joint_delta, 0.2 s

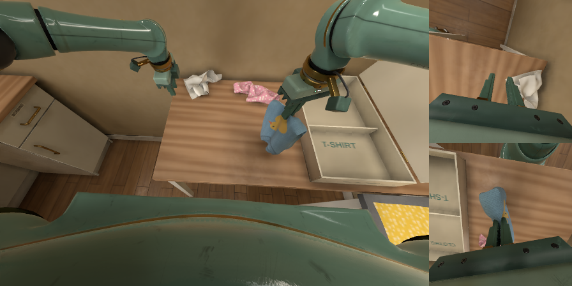R joints 101 49 -90 123 129 -111 89, 401 -189 207, 0 1 -100, -36 93 1, 4. L joints 104 32 -115 85 110 -74 -15, 580 196 111, 17 0 -98, 98 0 17, 26. Torso joints 317. Base. Head 3 64. Camera 137 4 532, 44 3 -90, 6 -100 0

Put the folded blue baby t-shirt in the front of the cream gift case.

R513533485526506503552496 L500499500499501499500500 B500500500
